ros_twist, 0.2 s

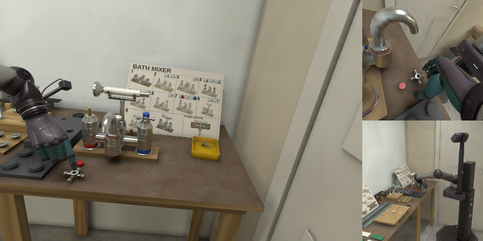R 450 129 53, 21 -16 -97, -47 -88 4, 45, tips 15 6 124, 15 88 126, 6 43 74, -10 40 66, -22 39 59. Base. Camera 35 -284 407, 90 23 -36, 29 -95 12

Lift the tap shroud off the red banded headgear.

twist: {linear: {x: 0.043, y: 0.157, z: 0.143}, angular: {x: -0.01, y: 0.00, z: -0.16}}
gripper: {position: 0.046}
thumb: {thumb_x: 0.000, thumb_y: 0.000, thumb_z: 0.000}
index: {index_x: 0.000, index_y: 0.000, index_z: 0.000}
middle: {middle_x: 0.000, middle_y: 0.000, middle_z: 0.000}
ring: {ring_x: 0.000, ring_y: 0.000, ring_z: 0.000}
little: {little_x: 0.000, little_y: 0.000, little_z: 0.000}
cmd_vel: {linear: {x: 0.000, y: 0.000}, angular: {z: 0.00}}
